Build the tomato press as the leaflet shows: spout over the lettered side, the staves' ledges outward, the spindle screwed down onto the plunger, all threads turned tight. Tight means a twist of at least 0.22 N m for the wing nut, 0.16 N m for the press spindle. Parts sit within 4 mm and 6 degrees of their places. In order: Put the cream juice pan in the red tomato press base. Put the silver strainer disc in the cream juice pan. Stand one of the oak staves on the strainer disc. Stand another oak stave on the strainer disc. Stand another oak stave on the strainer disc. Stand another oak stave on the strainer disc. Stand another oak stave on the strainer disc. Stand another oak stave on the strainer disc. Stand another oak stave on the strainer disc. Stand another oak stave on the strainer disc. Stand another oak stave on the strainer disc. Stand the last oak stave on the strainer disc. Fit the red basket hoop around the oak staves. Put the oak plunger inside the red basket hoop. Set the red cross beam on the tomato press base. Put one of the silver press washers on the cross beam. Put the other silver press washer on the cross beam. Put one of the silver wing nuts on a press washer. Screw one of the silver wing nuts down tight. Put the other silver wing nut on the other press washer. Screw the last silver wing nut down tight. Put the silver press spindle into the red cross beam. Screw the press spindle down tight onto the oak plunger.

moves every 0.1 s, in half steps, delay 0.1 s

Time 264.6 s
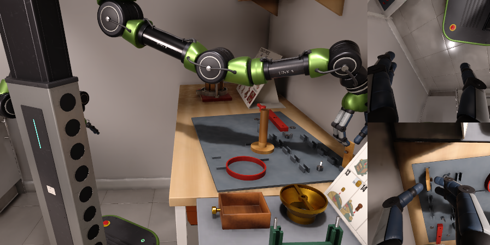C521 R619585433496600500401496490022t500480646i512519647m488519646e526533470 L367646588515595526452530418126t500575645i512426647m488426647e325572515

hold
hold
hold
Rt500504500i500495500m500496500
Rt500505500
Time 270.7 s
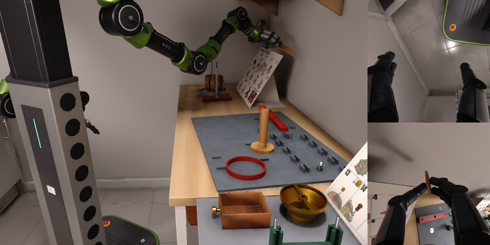C521 R614533600582540459490440421003t500490645i512509647m488511646e510545561 L367646588515595526452530418126t500575645i512426647m488426647e324572515

R462470596479452496500
R448476635472432495500
R442492650466422497500
R440516653466420497500
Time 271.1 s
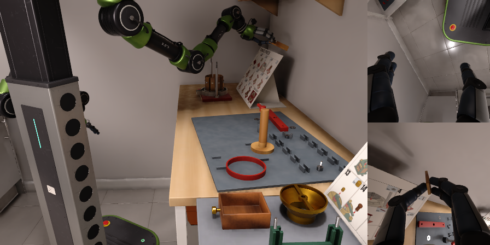C521 R608529617591535479510430429003t500490645i512509647m488511646e507544565 L367646588515595526452530418126t500575645i512426647m488426647e324572515

R437532650465420495500
R431544646467420494500
R424550640468422492500
R415552633470424491500t500509497m500491496
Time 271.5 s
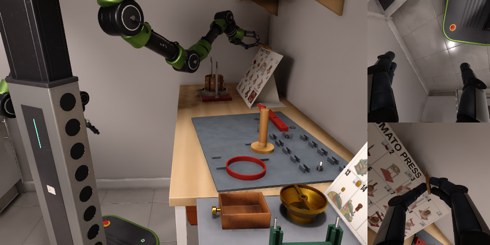C521 R596536647593531521538416460003t500490645i512509647m488511646e501544571 L367646588515595526452530418126t500575645i512426647m488426647e324572515

R408554627473426487500
R399556622476426489500
R396556615477426486500
R399556605479424485500
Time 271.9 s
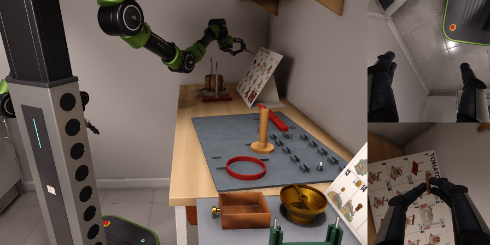C521 R580546670578531555542409492003t500489645i512509647m488510646e496545574 L367646588515595526452530418126t500575645i512426647m488426647e324572515

R410558592477420481500
R444558567477416475500
R476556541476414469500
R491556515478414464500
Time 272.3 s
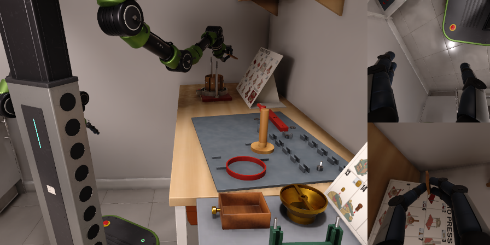C521 R567556685549532581525406523003t500489645i512509647m488510646e496544575 L367646588515595526452530418126t500575645i512426647m488426647e324572515

R484550504482414458500
R460524513485418450500
R441488529489422442500
R434440545491430432500
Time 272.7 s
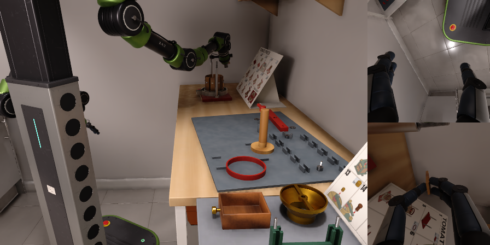C521 R562562688514532594483408534003t500489645i512509647m488510646e499542574 L367646588515595526452530418126t500575645i512426647m488426647e324572515

R443400554494438424500
R452370557497446421500
R458358555498452418500
R453370548494454418500
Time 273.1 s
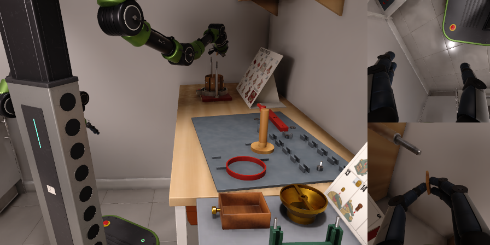C521 R553543698496533594434428522003t500489645i512509647m488510646e497535580 L367646588515595526452530418126t500575645i512426647m488426647e324572515

R442396542488456420500
R420444538485464428500
R403490532482474440500
R394544516478486457500
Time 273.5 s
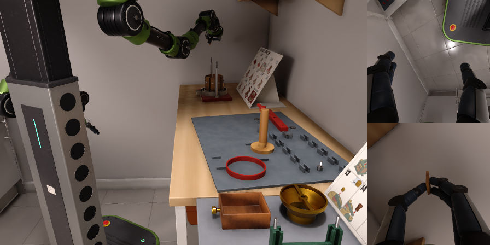C521 R540531705491544589407465508003t500489645i512509647m488510646e490532586 L367646588515595526452530418126t500575645i512426647m488426647e324572515

R397580498471496471500
R414610466456498477500
R434624441439496478500
R454626415425490475500
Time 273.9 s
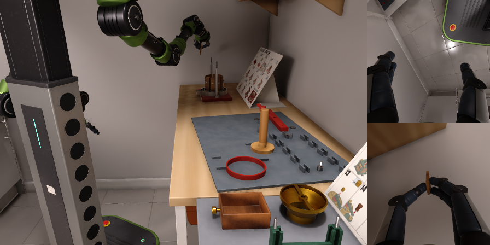C521 R525548701497566575402483511003t500489645i512509647m488510646e479541586 L367646588515595526452530418126t500575645i512426647m488426647e324572515

R466618397416486476500
R473604379412486476500
R482584369408486478500
R488558368408486478500
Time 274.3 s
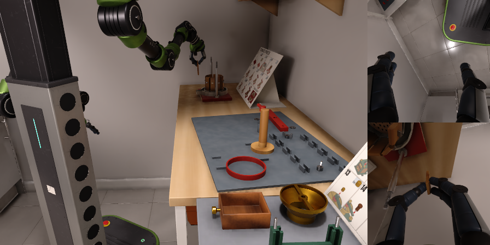C521 R520566684504591541400500508003t500489645i512509647m488510646e475544586 L367646588515595526452530418126t500575645i512426647m488426647e324572515

R497534378414488480500
R506520415430488484500
R516514454450490489500
R520516490472494495500
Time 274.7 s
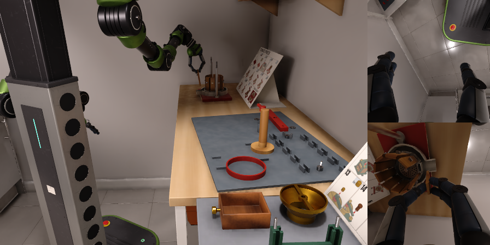C521 R521573664514599493401514495003t500489645i512509647m488510646e472543587 L367646588515595526452530418126t500575645i512426647m488426647e324572515

R518516506
R512512508
hold
hold
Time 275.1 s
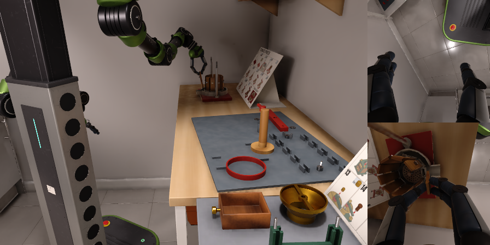C521 R523576665515598487401514494003t500489645i512509647m488510646e473538590 L367646588515595526452530418126t500575645i512426647m488426647e324572515

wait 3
R501498497
R502498495
hold
hold
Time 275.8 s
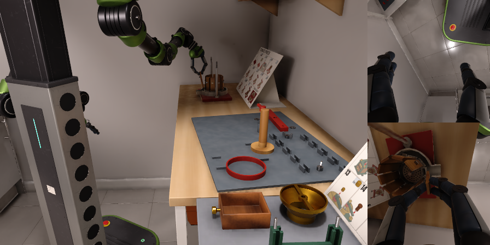C521 R523576665515598488401514494003t500489645i512509647m488510646e473539590 L367646588515595526452530418126t500575645i512426647m488426647e324572515

R500500496
hold
hold
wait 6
R502498499497502497500
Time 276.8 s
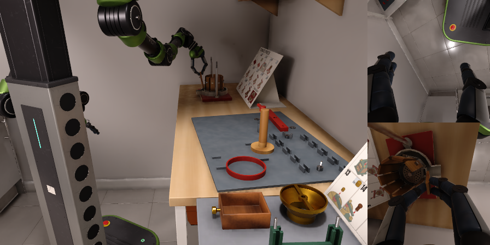C521 R523576665515598488401514494003t500489645i512509647m488510646e473539589 L367646588515595526452530418126t500575645i512426647m488426647e324572515

R503498501493506494500
R503498501492508490500
R503496501492510490500
hold
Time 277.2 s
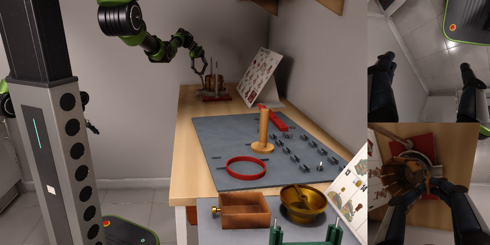C521 R524576665518597482402518497003t500489645i512509647m488510646e472534592 L367646588515595526452530418126t500575645i512426647m488426647e324572515

R499496498498504496500
hold
hold
hold
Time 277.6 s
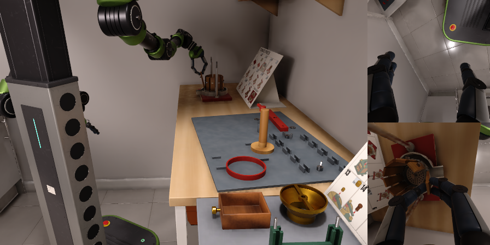C521 R524576665520596481402520499003t500489645i512509647m488510646e472533592 L367646588515595526452530418126t500575645i512426647m488426647e324572515

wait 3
R511502495
R519506494
R519506494t500510496m500493497
R511506495
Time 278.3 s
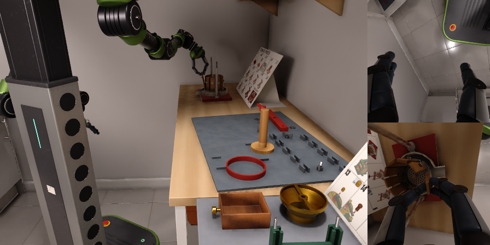C521 R526577665520596481402520499003t500489645i512509647m488510646e473532592 L367646588515595526452530418126t500575645i512426647m488426647e324572515

R503504497
R498502496
R496502495
R497502497
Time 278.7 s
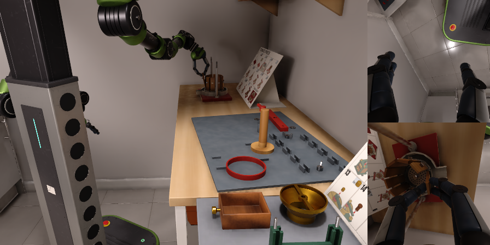C521 R527578665520596481402520499003t500489645i512509647m488510646e473533592 L367646588515595526452530418126t500575645i512426647m488426647e324572515

R497502497
R497502497
R496500500
R496500502
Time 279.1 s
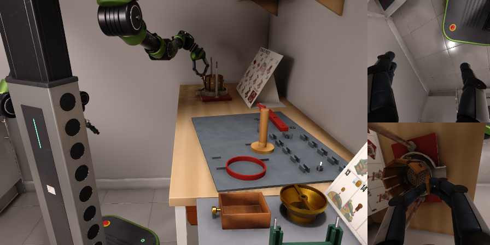C521 R526578665520596481402520499003t500489645i512509647m488510646e473533592 L367646588515595526452530418126t500575645i512426647m488426647e324572515

R499500503
R503500503
R508502499503498501500
R513502495507498501500
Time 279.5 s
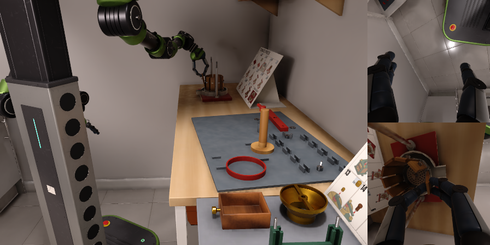C521 R527578666520596482402520498003t500489645i512509647m488510646e473531593 L367646588515595526452530418126t500575645i512426647m488426647e324572515

R510504492
hold
hold
R501498497
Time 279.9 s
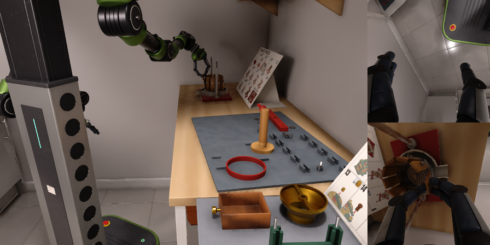C521 R528579665519597484402519498003t500489645i512509647m488511646e474534591 L367646588515595526452530418126t500575645i512426647m488426647e324572515

hold
R503498497502500499500
R509504490509498501500
R516508482515496500500
R518514480518496501500
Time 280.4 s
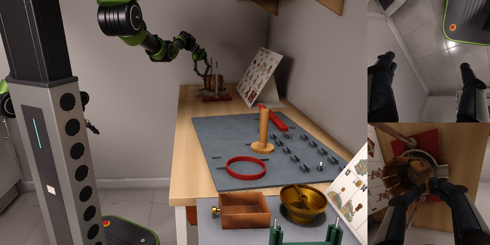C521 R529580665519597487402519498003t500489646i512509647m488511646e475539589 L367646588515595526452530418126t500575645i512426647m488426647e324572515

R514514481515498500500
R510514487
R504510494504500500500
R501506497
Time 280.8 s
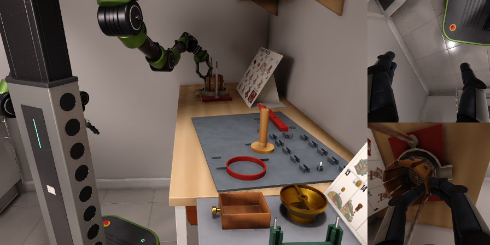C521 R531582662519598495402519499003t500489646i512509647m488510646e475546585 L367646588515595526452530418126t500575645i512426647m488426647e324572515

hold
hold
Rt500506498i500495498m500497499
Rt500501500i500499500m500500501
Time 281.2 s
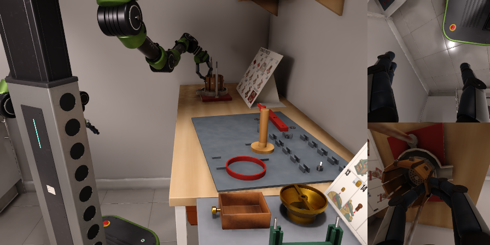C521 R531582662519598495402519499003t500489646i512509647m488510645e475546584 L367646588515595526452530418126t500575645i512426647m488426647e324572515

Rt500498500i500502500m500502500
Rt500497500i500503500m500503500
Rt500496499i500504499m500504499
Rt500492499i500509500m500508500
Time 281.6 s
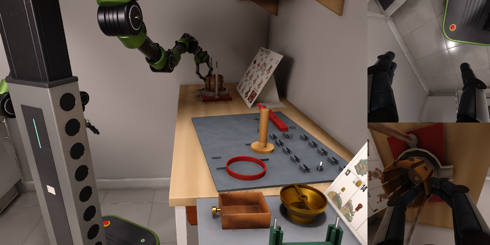C521 R531583662519598495402519499008t500486646i512511647m488512646e475546584 L367646588515595526452530418126t500575645i512426647m488426647e324572515

Rt500494499m500506500
Rm500504501
Rt500499500
hold
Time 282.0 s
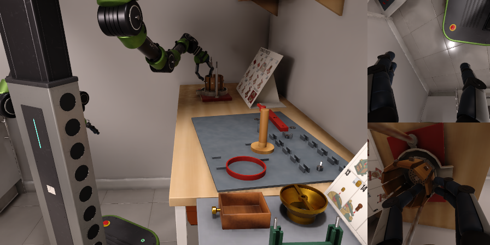C521 R531583662519598495402519499022t500480645i512519647m488519646e475546584 L367646588515595526452530418126t500575645i512426647m488426647e324572515

R499494498
R499488498
R499478498
R499470498
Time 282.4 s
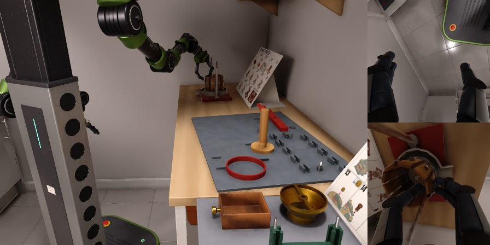C521 R531581662519598495402519499022t500479645i512519647m488519646e475546585 L367646588515595526452530418126t500575645i512426647m488426647e324572515

R499466498
R499468498
R500476496
hold
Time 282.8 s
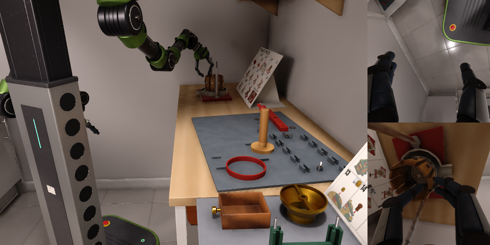C521 R531577662519598495402519499022t500479645i512519647m488519646e475545585 L367646588515595526452530418126t500575645i512426647m488426647e324572515

hold
R499498498
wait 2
R503494492505508502500t500492500i500509500m500509500
R509486485513520505500t500483500i500517500m500517500
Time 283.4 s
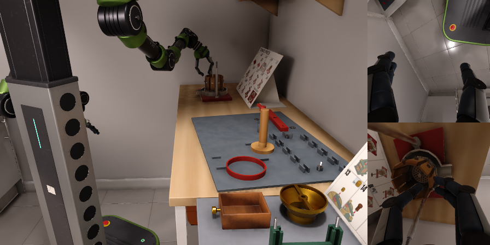C521 R531576662519598495402519499023t500479645i512519647m488519646e475544585 L367646588515595526452530418126t500575645i512426647m488426647e324572515

R529470477526538506500t500476500i500524500m500524500
R551456468535548507500t500473500i500527500m500527500
R585446460536548504500t500473500i500528500m500528500
R611442455532540498500t500476500i500528499m500527500
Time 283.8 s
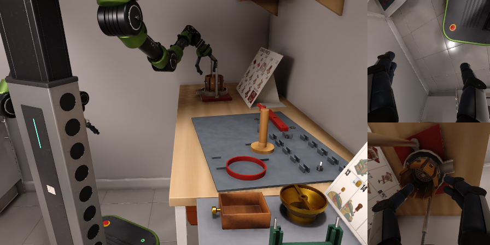C521 R537571659516599507404514523076t500452646i512546647m488546647e481545583 L367646588515595526452530418126t500575645i512426647m488426647e324572515

R634444446518530490500t500477499i500520500m500521500
R640448437507522486500i500514499m500514499
R642454425498518484500i500507499m500508499
R642456419492516482500
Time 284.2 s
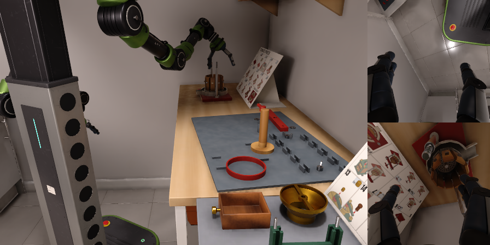C521 R556563651521597514409514540126t500427645i512571647m488570647e489543580 L367646588515595526452530418126t500575645i512426647m488426647e324572515

R637456412490516480500
R633454408488516481500i500501500
R628452401488516481500
R623448396488516481500
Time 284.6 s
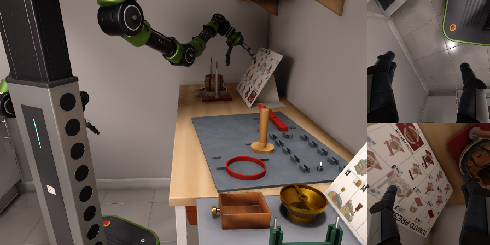C521 R584554635533594506416527548126t500425645i512574646m488574646e502536576 L367646588515595526452530418126t500575645i512426647m488426647e324572515

R617446390490516480500
R608446385490516482500
R597458375494518485500
R587474366496518491500
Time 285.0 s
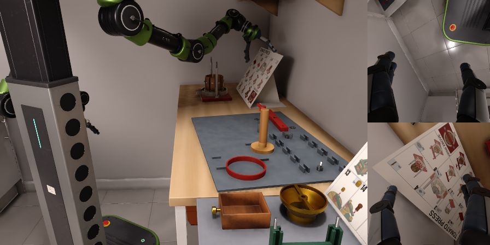C521 R604545616543590496425538554126t500425645i512574646m488574646e511533569 L367646588515595526452530418126t500575645i512426647m488426647e324572515

R573500354498520496500
R560522349501520502500
R549538343500520504500
R540544342500520506500
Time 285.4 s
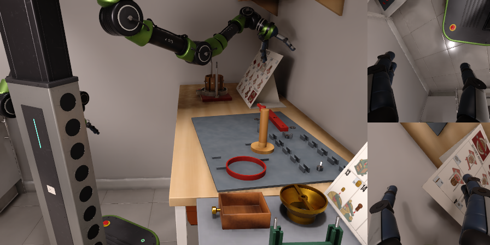C521 R617546591543590491432539562126t500425645i512574646m488574646e518538558 L367646588515595526452530418126t500575645i512426647m488426647e324572515

R530550340501522508500
R522550341503522507500
R513550339503522507500
R506550337501522508500
